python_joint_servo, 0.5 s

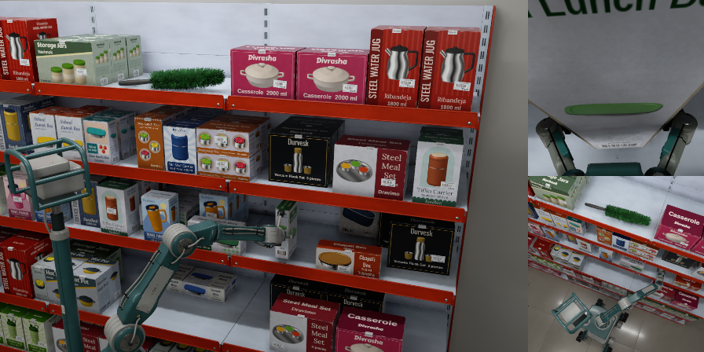R joints 33 30 76 70 37 -85, 678 -296 1153, 90 9 -42, 10 -99 1, 57. Base. Camera -1150 -1099 2112, 85 41 -33, 44 -90 0
arm.servo_j([0.582, 0.529, 1.325, 1.220, 0.652, -1.479])
arm.gripper.move(0.057)
base.move(0.000, 0.000, 0.000)

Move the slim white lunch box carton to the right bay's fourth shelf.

arm.servo_j([0.582, 0.539, 1.349, 1.270, 0.641, -1.537])
arm.gripper.move(0.047)
